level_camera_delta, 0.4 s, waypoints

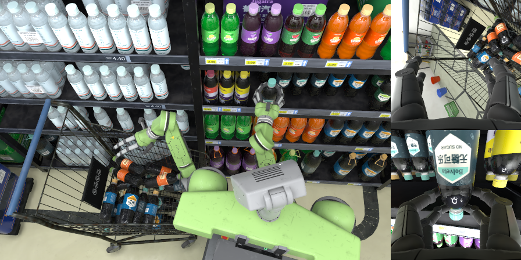R 245 1156 793, 23 2 97, -97 0 23, 53, tips 19 -34 146, 18 35 145, -18 19 146, -18 -18 145. L -352 1333 612, -71 68 -17, 60 71 37, 126, tips 18 73 147, 18 -74 147, -18 -73 147, -18 73 147. Base. Camera 2432, -5 88 47, 100 5 0

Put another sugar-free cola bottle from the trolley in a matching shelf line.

R510500570501501500485t500535487i501450475m501458474r501540477 L490560510519530458500i500501500m500501500r500500500 B500500500
